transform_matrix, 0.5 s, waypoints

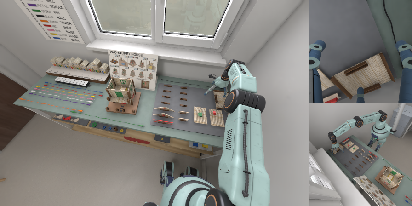R 680 -146 816, 5 1 -100, 55 -84 2, 142, tips 0 -85 145, 74 43 145, -74 43 145. Base. Camera 42 225 1478, 53 11 -84, 21 -98 0
matrix: 0.835 0.548 0.049 0.680 0.548 -0.836 0.008 -0.146 0.045 0.020 -0.999 0.816; gripper: 0.142; thumb: 0.000 -0.085 0.145; index: 0.074 0.043 0.145; middle: -0.074 0.043 0.145
base: 0.000 0.000 0.000

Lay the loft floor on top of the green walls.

matrix: 0.835 0.548 0.048 0.680 0.548 -0.836 0.008 -0.146 0.045 0.020 -0.999 0.816
base: 0.001 -0.023 0.000
